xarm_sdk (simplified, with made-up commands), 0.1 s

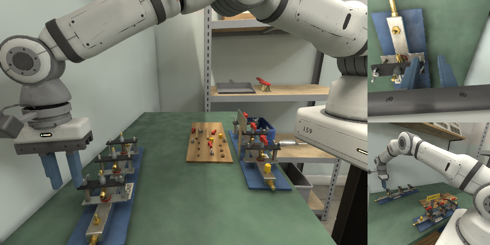R 789 2 102, -1 -1 -100, 99 -14 0, 28. Base. Camera 643 373 320, -23 -92 -31, -97 25 -3
arm.set_servo_cartesian([788.9, 2.1, 101.7, -179.7, 0.5, 81.8])
arm.set_gripper_position(215)
base.move(0.0, 0.0, 0.0)

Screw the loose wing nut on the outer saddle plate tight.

arm.set_servo_cartesian([799.3, -11.9, 101.3, -179.9, 0.4, 81.8])
arm.set_gripper_position(211)
base.move(0.1, 0.0, 0.0)
